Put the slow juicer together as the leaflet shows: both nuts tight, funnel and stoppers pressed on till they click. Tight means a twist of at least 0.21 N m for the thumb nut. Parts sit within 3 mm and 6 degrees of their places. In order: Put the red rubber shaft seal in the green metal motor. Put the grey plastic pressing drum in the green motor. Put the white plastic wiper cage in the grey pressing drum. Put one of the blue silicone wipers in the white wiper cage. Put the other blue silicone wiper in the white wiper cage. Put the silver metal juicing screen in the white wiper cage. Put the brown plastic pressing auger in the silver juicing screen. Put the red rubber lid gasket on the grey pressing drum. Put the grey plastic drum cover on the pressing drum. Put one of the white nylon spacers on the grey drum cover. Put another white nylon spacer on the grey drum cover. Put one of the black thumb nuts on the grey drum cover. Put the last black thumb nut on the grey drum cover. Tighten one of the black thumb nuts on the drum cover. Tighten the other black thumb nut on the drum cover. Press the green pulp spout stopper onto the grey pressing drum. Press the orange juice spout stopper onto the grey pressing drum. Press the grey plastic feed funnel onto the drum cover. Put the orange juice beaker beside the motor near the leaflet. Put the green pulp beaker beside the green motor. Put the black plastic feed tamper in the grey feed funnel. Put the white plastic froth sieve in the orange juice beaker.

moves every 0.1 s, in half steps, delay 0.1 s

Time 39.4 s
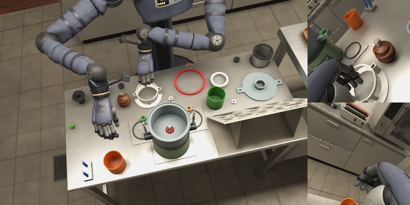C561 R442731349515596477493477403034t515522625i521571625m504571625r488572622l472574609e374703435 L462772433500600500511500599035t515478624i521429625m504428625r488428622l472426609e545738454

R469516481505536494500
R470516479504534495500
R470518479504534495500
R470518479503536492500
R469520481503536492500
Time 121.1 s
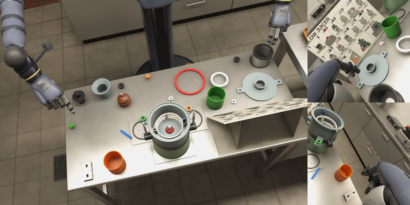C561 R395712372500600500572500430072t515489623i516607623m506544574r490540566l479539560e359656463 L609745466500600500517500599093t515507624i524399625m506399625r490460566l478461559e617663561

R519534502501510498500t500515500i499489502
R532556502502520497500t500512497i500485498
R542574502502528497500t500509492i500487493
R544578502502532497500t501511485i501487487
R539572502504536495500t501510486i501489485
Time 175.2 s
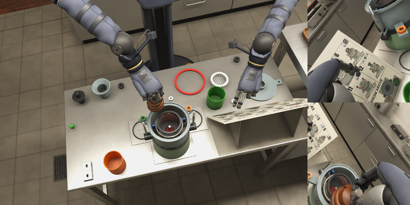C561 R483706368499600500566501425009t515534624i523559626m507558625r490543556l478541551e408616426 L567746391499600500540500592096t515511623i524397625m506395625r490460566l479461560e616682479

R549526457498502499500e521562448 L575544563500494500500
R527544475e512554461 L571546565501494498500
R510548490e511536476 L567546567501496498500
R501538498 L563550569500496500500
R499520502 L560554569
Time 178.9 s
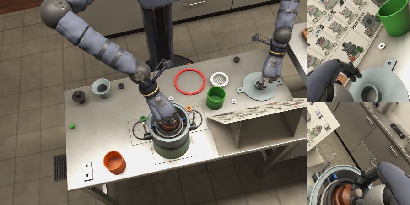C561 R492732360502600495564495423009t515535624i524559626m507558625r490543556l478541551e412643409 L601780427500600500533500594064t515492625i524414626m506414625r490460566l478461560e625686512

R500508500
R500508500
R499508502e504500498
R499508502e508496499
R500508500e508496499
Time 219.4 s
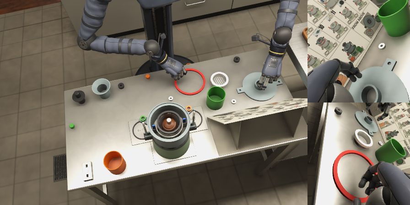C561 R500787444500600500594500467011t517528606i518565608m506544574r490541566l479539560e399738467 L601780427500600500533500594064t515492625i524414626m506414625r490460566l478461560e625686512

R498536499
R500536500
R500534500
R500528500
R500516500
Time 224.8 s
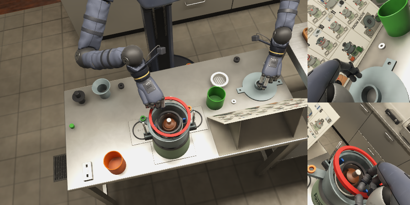C561 R482729374500600501552500414000t516536606i518556608m506545563r490542556l478542551e409721428 L601780427500600500533500594064t515492625i524414626m506414625r490460566l478461560e625686512

R494506498495500496500t504512494i503486490m500500499r500501500
R489512494495500494500
R491516495496500495500
R496518499
R500512500
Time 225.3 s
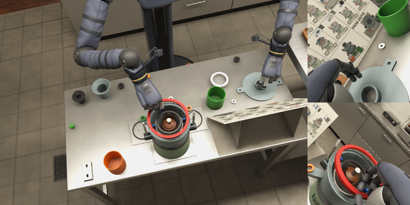C561 R480732373503600498552496414000t517536606i519555608m506545562r490543556l478542551e406722431 L601779427500600500533500594064t515492625i524414626m506414625r490460566l478461560e625686512

hold
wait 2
R500500500
R503502500497500500500
R506506499494500501500
R504508501
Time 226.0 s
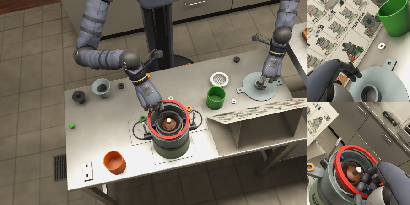C561 R480733373503600497551496414000t517536606i519555608m506545562r490543556l478542551e406723432 L601780427500600500533500594064t515492625i524414626m506414625r490460566l478461560e625686512

R502508501
R500508500
R500510500
R500510500
R500508500
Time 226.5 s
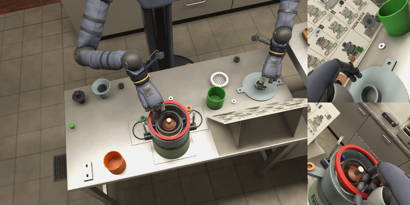C561 R481735373503600495551494414000t517536606i519555608m506545562r490543556l478542551e405724434 L601780427500600500533500594064t515492625i524414626m506414625r490460566l478461560e625686512

R500508500
R500508500
R500508500
R500508500
R500510500
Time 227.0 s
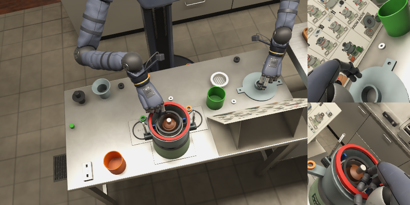C561 R481738373503600495551494414000t517536606i519555608m506545562r490543556l478542551e405725435 L601780427500600500533500594064t515492625i524414626m506414625r490460566l478461560e625686512

R500508500
R500504500
R500504500
hold
hold
R500500500
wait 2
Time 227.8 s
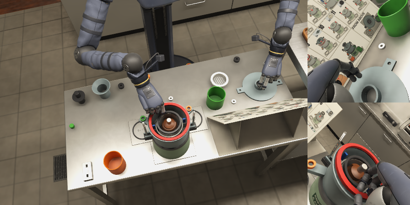C561 R481739373503600495552494414000t518536606i519555608m506545562r490543556l478542551e405725435 L601780427500600500533500594064t515492625i524414626m506414625r490460566l478461560e625686512

hold
Rt502508497i501492495 L500520500
Rt500501499i500498499 L500540497
Rt500499500i500501500 L498546499
Rt500497500i500503500 L500540500
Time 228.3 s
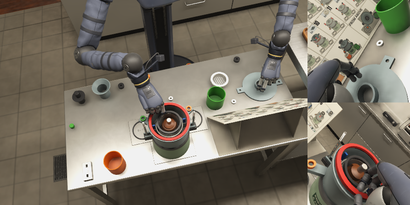C561 R481739373503600495552494414000t517535606i519555608m506545562r490543556l478542551e405725435 L601785426500600500533500594064t515492625i524414625m506414625r490460566l478461560e625688511

Rt500496501i500504500 L502524501
Rt500495502i500504500 L500508500
Rt500496501i500503500
Rt500497500
Lt500497500i500504500m500504500
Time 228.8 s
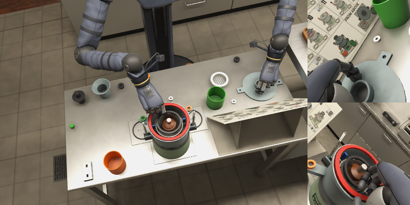C561 R481739373503600495551494414007t517530607i519560608m506545562r490543556l478542551e405725435 L601789426500600500533500594064t515492625i524414625m506414625r490460566l478461560e624691509

Rt501498500 Lm500505500
Lt500497500i500505500m500505500
Lt500497500i500505500m500505500
Rt500499500 Lt500497500i500505500m500505500
Lt500497500i500505500m500505500
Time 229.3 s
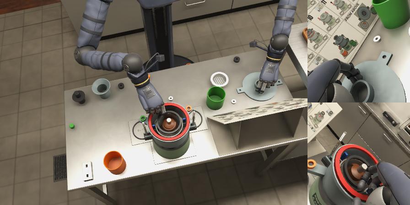C561 R481739373503600495551494414009t518529606i519561608m506545562r490543556l478542551e405725435 L601789426500600500533500594054t515489625i524420626m506420625r490460566l478461560e624691509

Lt500496500i500505500m500505500
Lt500496500i500505500m500505500
Rt499500500 Lt500496500i500505500m500505500
Lt500500499i500501500m500501500
Rt500501501 Lt501486498i499506499m500505498r500500498l500500499
Rt500501500 Lt502473494i499512497m500511496r500500497l501500497
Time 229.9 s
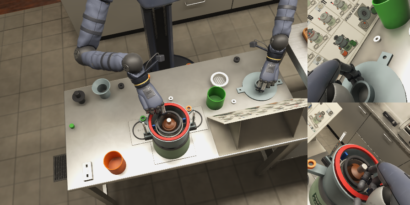C561 R481739373503600495551494414009t517529606i519561608m506545562r490543556l478542551e405725435 L601789426500600500533500594045t515486624i524426626m506426626r490460566l478461560e624691509

R500498500 L500496500t503463489i498518495m500516494
R500482500 L500480500t503465490r500500497
R500466503t500502500i499502500m500499504r500498502l500499501 L498456499t503464489i498519495m500518494r500500497l501500497
R501460511500498500500m500498507r500499504l500499503 L489428494
R504466521m500498508l500499503 L481408488m499518494r500500497
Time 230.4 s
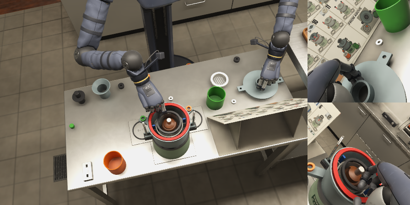C561 R481734373503600495552494415007t517531606i519562608m506544564r490541557l478541552e405724434 L601783426500600500533500594041t515483624i524427625m506427625r491460562l479461556e624689510

R511488544500498500500m500500506r500499507l501499506 L469402481r500500497l500500498
R517512566502496501500m500501505r500499505l501500503 L458406475e505470496
R520536579502496501500r500499505l500500503 L451410469r499499497l500500498
R523552581502494501500l500500502 L443416463
R521564580503492502500m500500501 L434424461
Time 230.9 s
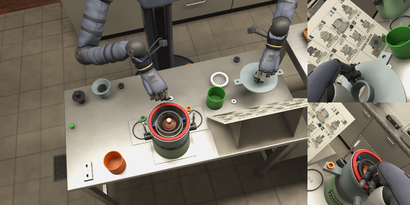C561 R486737389503600496554495416007t517531606i518563608m506544573r490540565l478540557e405726437 L591758420500600500533500594041t515482624i524427625m505427625r490460558l479460553e626681512

R519570576503490502500 L432430457r500499499l500499499
R518576568503490502500 L427434454
R518582562503492502500l501499501 L424438454e486492431
R514588554503492500500 L423442453r500498499l500499499e482486425
R510592546503492500500 L421444451
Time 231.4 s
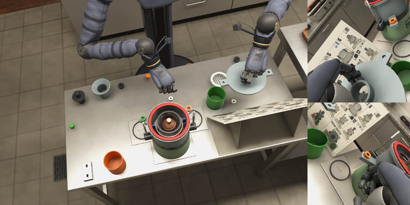C561 R491757408501600499561499421007t517531606i518563608m506544574r490540566l479539559e403734450 L571740408500600500533500594041t515482624i524427625m505427625r490459557l479459552e624679498

R507596533502494501500 L420448450
R507594523502496501500 L418452449
R503574512500496500500 L418454449
R501550506 L418456449
R499526502 L416456448e446480420
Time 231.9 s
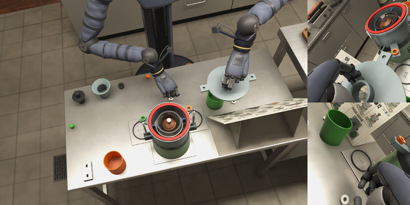C561 R493780415500600500565500424007t517531606i518563608m506544574r490540566l479539560e402738461 L549727394500600500533500594041t515482624i524427625m505427625r490457556l478459551e615677476

R499508502500500500500 L414460448e441480423
L414462448e432478424
L415466447
L415470447
L412470447
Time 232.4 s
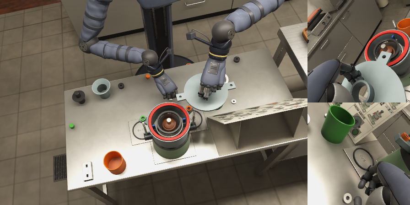C561 R493783415500600500565500424007t517531606i518563608m506544574r490540566l479539560e402738462 L525717379500600501533499594041t515482624i524427625m505427625r490457556l478459551e598672455

L411474446
L411480446e407482450
L412490447
L416502448
L434518458
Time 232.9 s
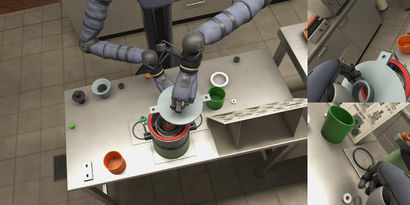C561 R493783415500600500565500424007t517531606i518563608m506544574r490540566l479539560e402738462 L500712365500600501533499594041t515482624i524427625m505427625r490457556l478459551e572668441

L455534473
L478542486
L496538495
L503524500
hold
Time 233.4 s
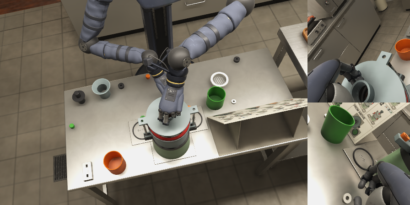C561 R493783415500600500565500424007t517531606i518563608m506544574r490540566l479539560e402738462 L492722359500600501533499594041t515482624i524427625m505427625r490457556l478459551e558673438

hold
hold
Rt500499501i499501502m500500501
Rt501492509i499510511m499501512
Rt501481517i499525517m498513534
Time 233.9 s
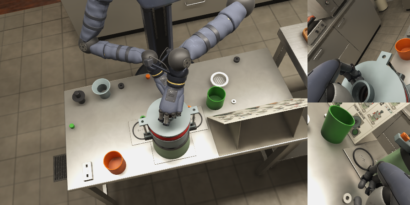C561 R493783415500600500565500424008t517531607i518564609m506543575r490540566l479539560e402738462 L492722359500600500533500594041t515482624i524427625m505427625r490457556l478459551e559674438

Rt499464516i503536513m498544547
Rt500465508i506531505m499558538 L499498502
Rt498477501m502543518
Rt498489498i504506499m502525502
Rm502510499 Li497520495
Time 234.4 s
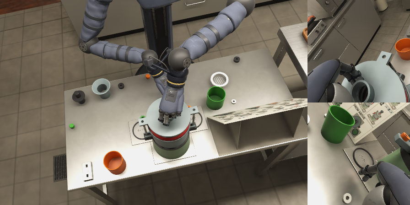C561 R493783415500600500565500424096t517490624i523605624m505598626r490540566l479539560e402738462 L492722359500600500533500594041t515482624i524427625m505427625r490457556l478459551e559674438

hold
hold
Rt499508502i500491501m500491500
Rt500512502i500488501m500488500 L500502500501502498500
Rt500512501i500488500m500488500 L500506500
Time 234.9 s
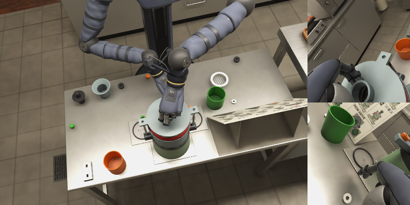C561 R493783415500600500565500424094t515491624i524600626m506601625r490540566l479539560e402738462 L492722359500600500533500594041t515483624i524427625m505427625r490457556l478459551e559674438

Rt500511500i500490500m500488500 L500508500
Rt500509500i500489500m500488500 L502508501
Rt500511500i500488500m500488500 L502508501
Rt500511500i500490500m500488500 L502508501
Rt500510500i500488500m500488500 L500508500
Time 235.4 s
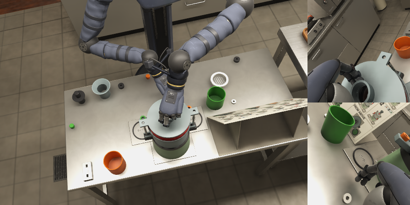C561 R493783415500600500565500424058t515509625i524581626m506582625r490540566l479539560e402738462 L492725359501600501534499594041t515483624i524427625m505427625r490457556l478459551e558675438

Rt500509500i500495500m500495500 L499508502
Rt500509500i500495500m500495500 L499508502
Rt500507499i500495499m500495499r500500499l500500499 L502508501e500500500
Rt500501500i500498500m500498500r500501500l500501500 L502508501e500500500
Rt500506499i500496499m500496499r500500499l500500499 L500508500e500500500
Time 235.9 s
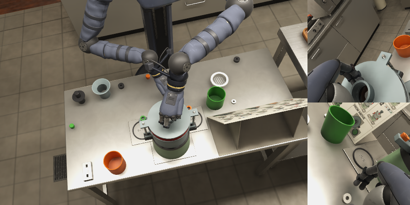C561 R493782415500600500565500424033t515522624i524571625m506570625r490540566l479539559e402738462 L492727359501600501534499594041t515483624i524427625m505427625r490457556l478459551e558676438

Rt499500500i500501500m500501500r500500501l500500501 L499510502
L499508502
Rt500498500 L500508500
L502508501
L500508503
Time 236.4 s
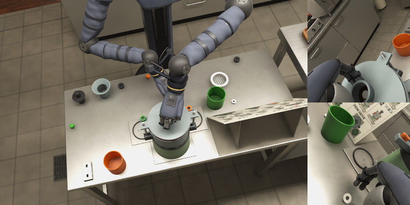C561 R493783415500600500565500424033t515522624i524571625m506571625r490540566l479539560e401739462 L492731359501600501534499594041t515483624i524427625m505427625r490457556l478459551e558677438

L500506500
L500502500
hold
hold
R500520500 Lt501481497i499510498m501509498
R500540500 Lt500499500i500500501m500501500
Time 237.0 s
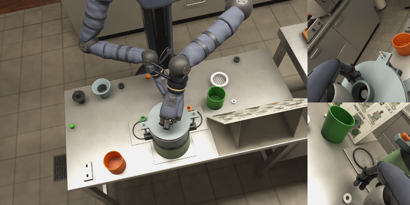C561 R493783415500600500565500424034t515522624i524571625m506571625r490540566l479539560e401739462 L492731359501600500534499594041t515483624i524427625m505427625r490457556l478459551e558678438

R500546500e504500508 Lt500501500i500498500m500499500
R500540500e505498506 Lt500502500i500497500m499497500
R500524500 Lt500503500i500497500m500496500
L500502500t500507500i500493500m500492500r500501502l500501501
Lt500505500m501494500r500503503l501503503
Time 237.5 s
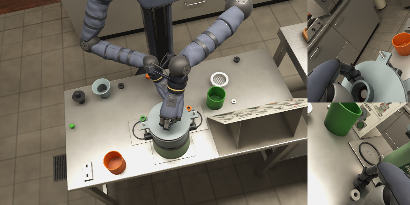C561 R493792415500600500565500424034t515522624i524571625m506571625r490540566l479539560e402739464 L492732360501600501534499594047t515486625i524424626m505424625r490457556l478459551e558678438

Lt500502500i500494500r500502506l501502505
Rt501504500i500497500m500496500 Lt500499500r500501504
Ri500496500 Lt500498500i500498499r500500503
Rt500505500m500496500 Lr500500502l500500502
R500504500i500496500m500496500 Lr500500502
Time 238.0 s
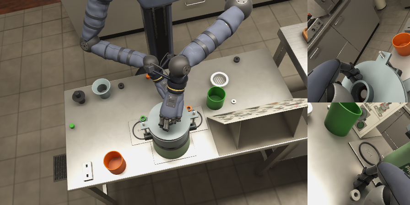C561 R493792415500600500565500424031t515523624i524569625m506568625r490540566l479539560e402739464 L492732360501600501534499594057t515489625i524417626m506418625r490460562l479461556e557678438

Rt500505500i500496500m500496500 Li500501500r500500502l500500502
Ri500496500m500496500 Lr500500502
Rt501500500i500496500m500496500 Lr500500502l500500502
Ri500496500m500496500 Lr500500502
Ri500496500m500496500
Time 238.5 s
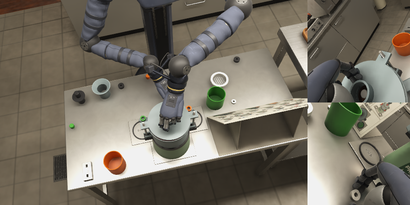C561 R493792415500600500565500424023t514524625i524563625m506562625r490540566l479539560e402739464 L492732360501600501534499594056t515489625i524418625m506418625r490460565l478461558e557678438

Ri500496500m500495500
Ri500495500m500495500
Ri500495500m500495500
Ri500495500m500495500
Ri500495500m500495500
